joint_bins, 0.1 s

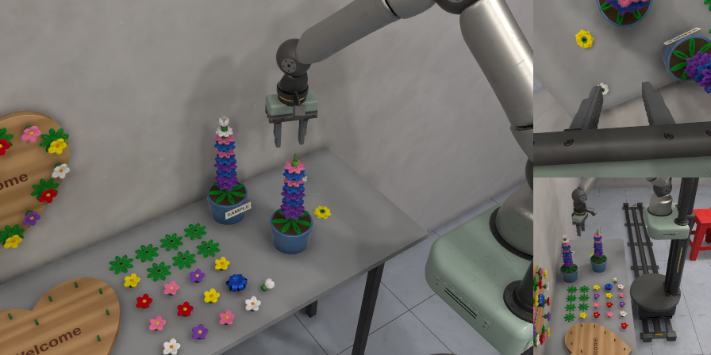R joints -16 37 15 95 -13 48 58, 540 244 234, 3 -1 -100, 36 93 0, 46. Torso joints 585. Camera -311 879 1050, 62 -42 -66, -55 -83 1

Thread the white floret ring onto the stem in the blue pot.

133 137 128 124 125 124 131 106 128
